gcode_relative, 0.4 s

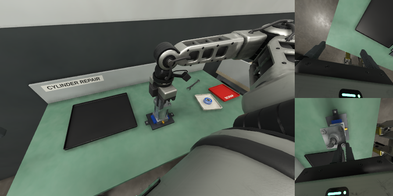R 313 -240 157, 0 0 -100, -99 15 0, 12. L 395 257 253, 0 0 -100, 0 -100 0, 110. Base. Head -33 45. Camera 108 -45 477, 59 -39 -71, -54 -84 0

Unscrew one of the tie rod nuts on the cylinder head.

T1 G91 G1 X-3.5 Y-2.0 Z0.2 A0.1 B0.3 C48.0 S0.0
